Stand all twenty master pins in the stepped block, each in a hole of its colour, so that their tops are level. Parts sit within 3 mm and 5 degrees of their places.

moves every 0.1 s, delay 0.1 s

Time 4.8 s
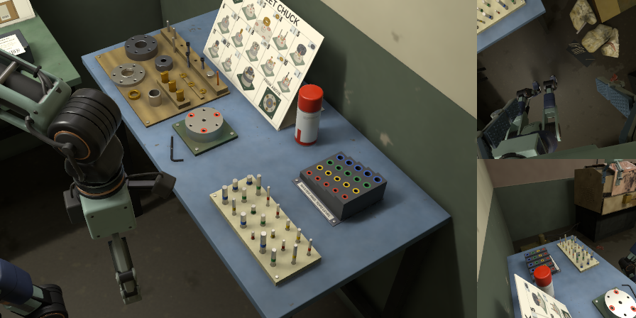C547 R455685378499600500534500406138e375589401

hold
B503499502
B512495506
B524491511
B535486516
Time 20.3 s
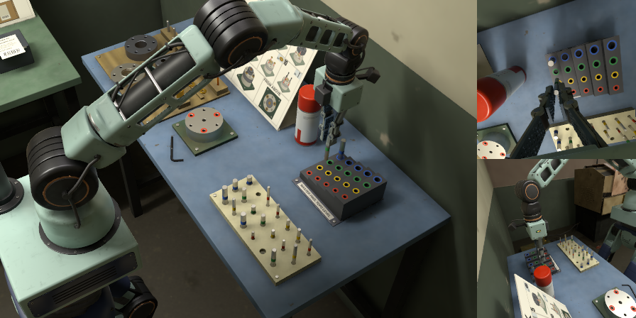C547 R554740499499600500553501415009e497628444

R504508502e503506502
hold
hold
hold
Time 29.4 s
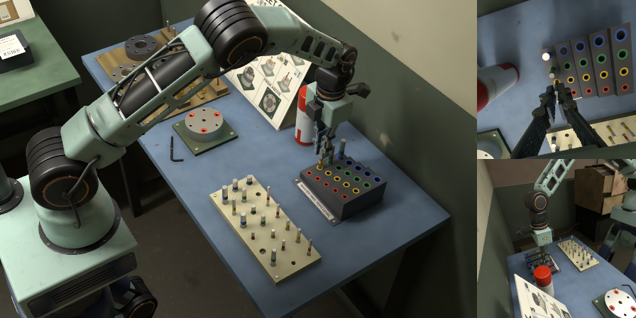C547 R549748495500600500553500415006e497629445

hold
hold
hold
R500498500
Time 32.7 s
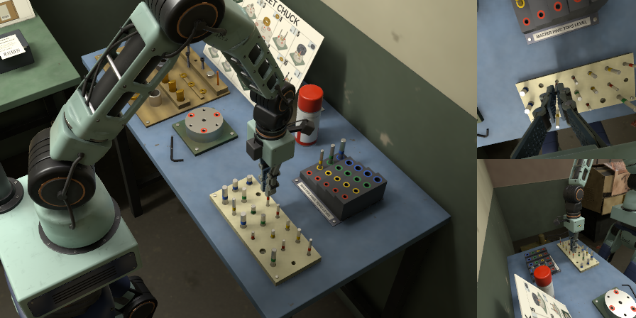C547 R516749467500600500553500415005e481607432

R500487500
R501478501
R503472503
R510475508
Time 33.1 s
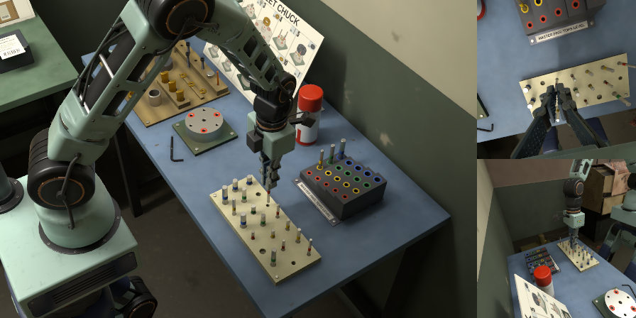C547 R516742467500600500553500415005e478604430

R519484517e505504499
R528494525
R533501530
R534505531
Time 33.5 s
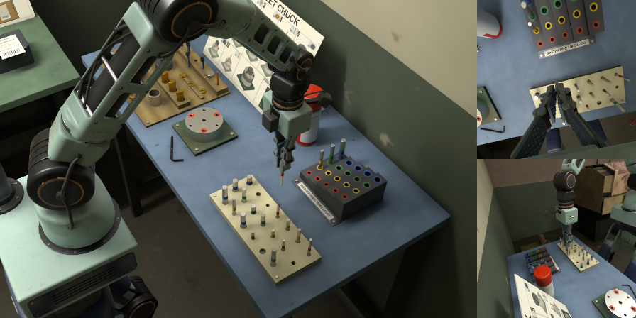C547 R525736476500600500553500415005e479605430

R534506531
R530508527
R524510521
R515512513
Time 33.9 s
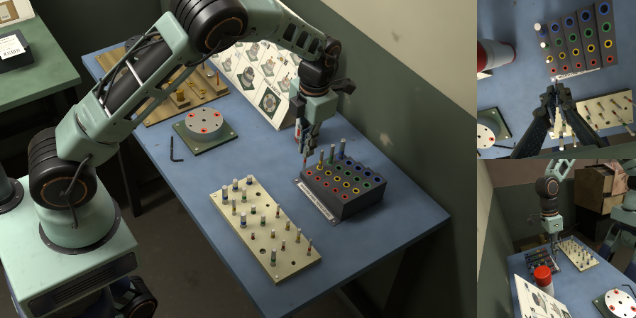C547 R539739488499600500553500415005e489616438

R506512505
R501508501
hold
hold
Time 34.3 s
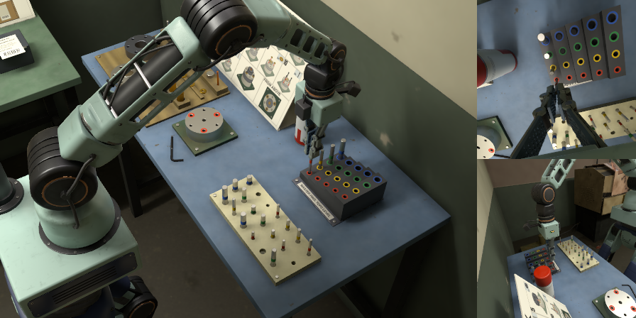C547 R542743491500600500553500415005e493621441

hold
R500500500
R500502501
R500505501
R500506500
R500505500
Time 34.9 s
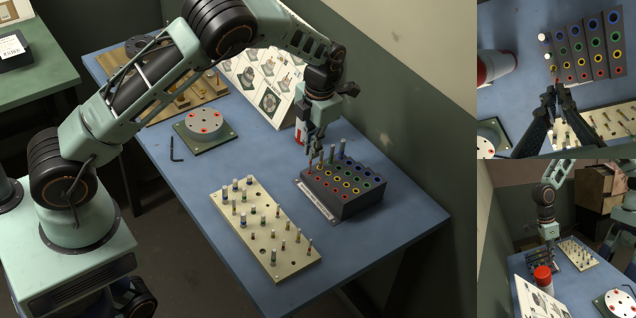C547 R542744491500600500553500415005e493622441

R500505500
R500506500
R500506500
R500506500
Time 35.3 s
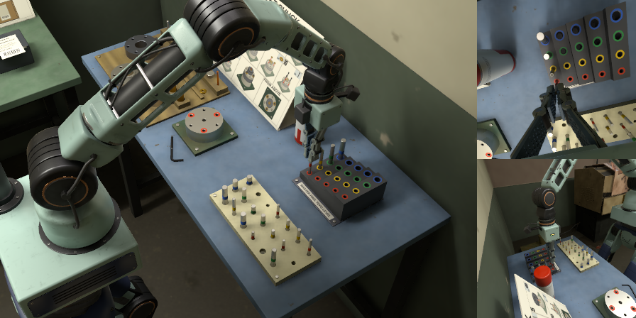C547 R542747491500600500553500415005e494623442

R500504500
hold
hold
R500501500500500500516
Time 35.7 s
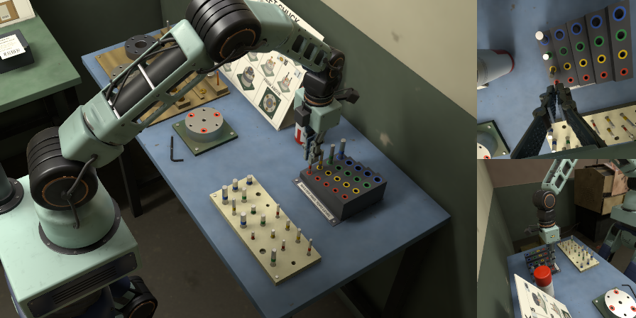C547 R542748491500600500553500415005e494624442

hold
hold
R500500500
R500497500
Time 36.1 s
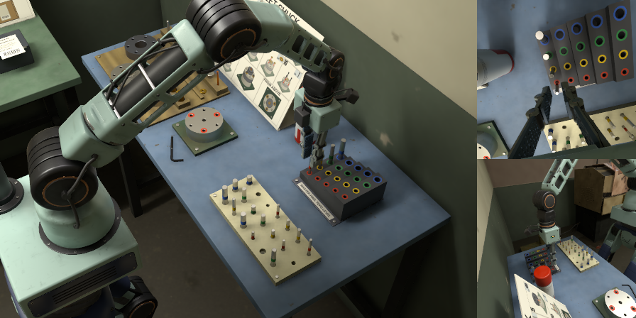C547 R542749491500600500553500415022e494624442

R500490500
R499481500
R495475498
R488474495
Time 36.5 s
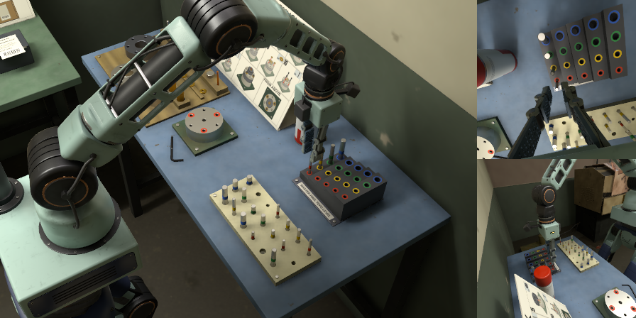C547 R542743491500600500553500415022e493621441

R474480489e482476486
R461488484
R455494480
R451497480
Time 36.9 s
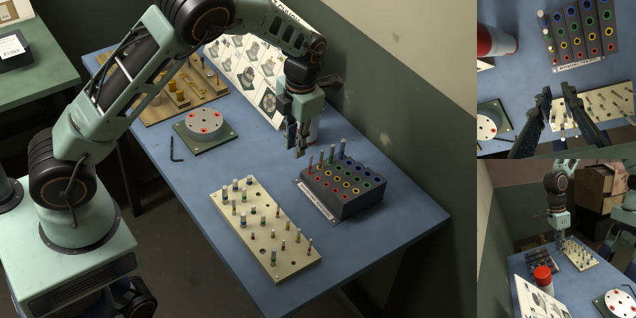C547 R531736486501600500553500415022e484611436

R451498479500500501500
R451500479
R452502480
R453505481
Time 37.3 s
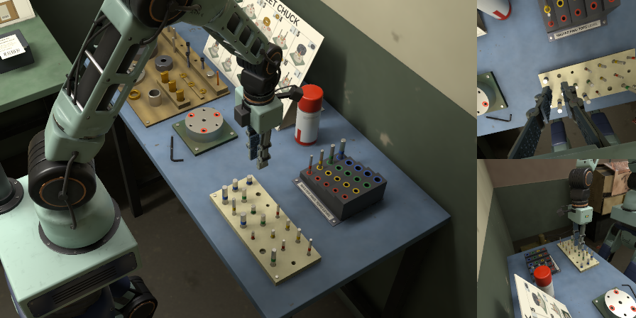C547 R507735476501600501553500415022e471600432

R459512483
R470521487
R484530493
R494532498
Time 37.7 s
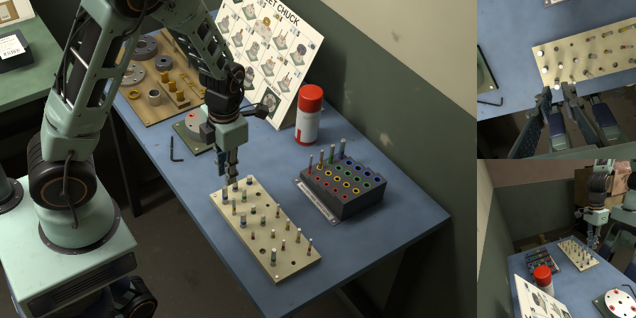C547 R491742469501600500553500415022e464597432

R498526500
R500517500
hold
R500502500
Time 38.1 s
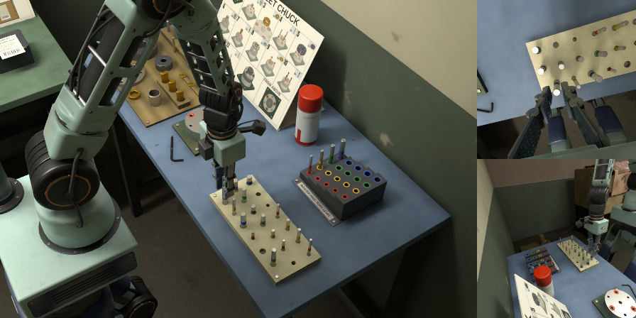C547 R491752469500600500553500415022e471602438

hold
hold
R500500500500500500478
hold
hold
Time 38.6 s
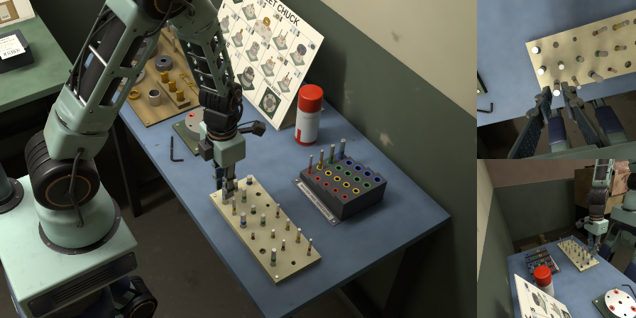C547 R491752469500600500553500415020e471602439

hold
hold
hold
R500498500
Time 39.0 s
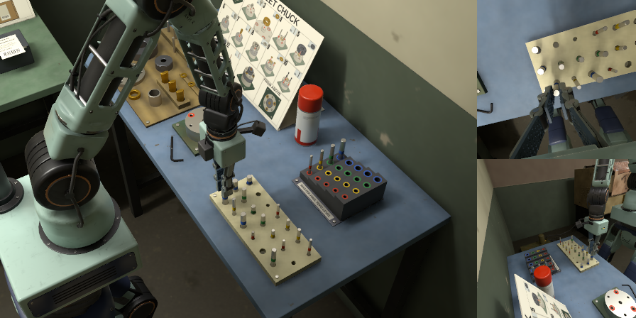C547 R491752469500600500553500415012e471602439

R500490500
R501480500
R502470500
R507463502
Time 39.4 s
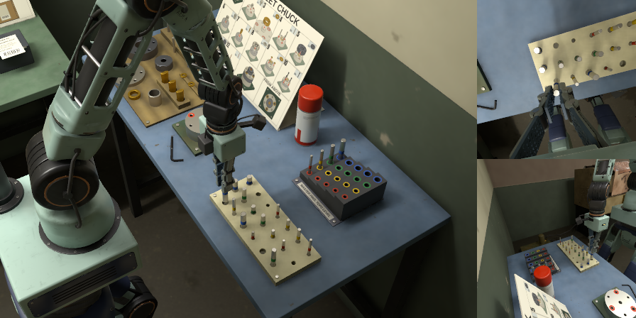C547 R491746469500600500553500415012e468600436

R520468507
R534477513e507502491
R543485516
R547489517
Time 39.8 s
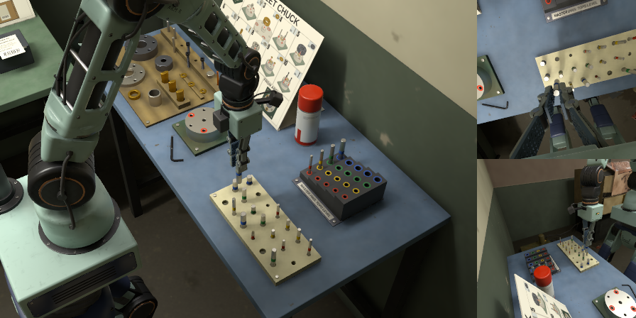C547 R501734473500600500553500415012e464596429

R548492517
R548494518
R549495518
R548496518
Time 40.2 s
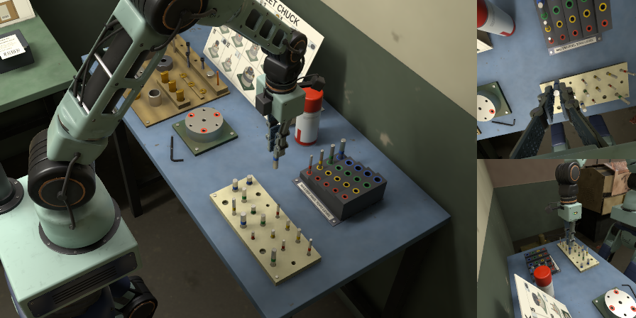C547 R523730481499600500553500415012e476603431

R548497518
R549499518
R549502517
R549505517
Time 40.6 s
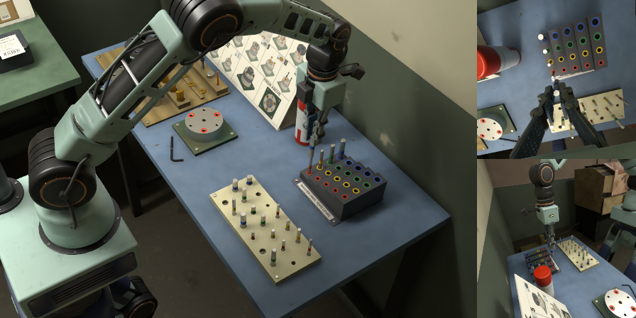C547 R544729489499600500553500415012e487614436

R547510517e527539513
R542517515
R532524511
R520526507
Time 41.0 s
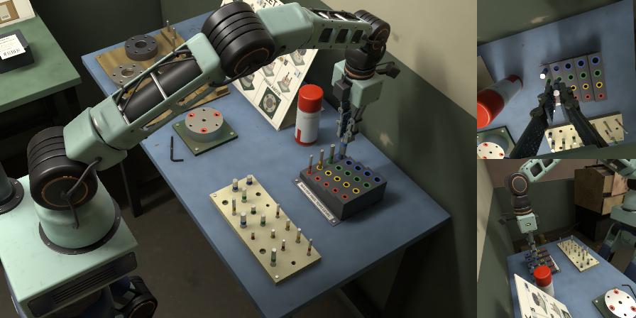C547 R563735496499600500553500415012e500632443

R510521505
R503514502
R500507500
hold
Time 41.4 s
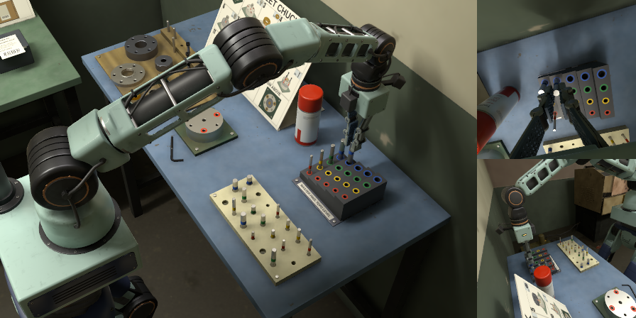C547 R567743497500600500554500416012e503641446

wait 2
R500500500
R500502500
R499505500
R499506500
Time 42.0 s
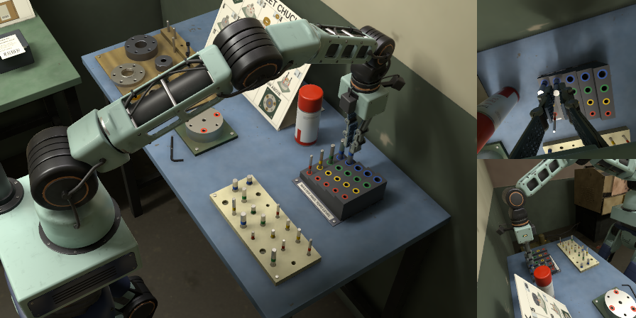C547 R567744497500600500553500415012e504641446

R500505500
R500505500
R500505500
R500506500
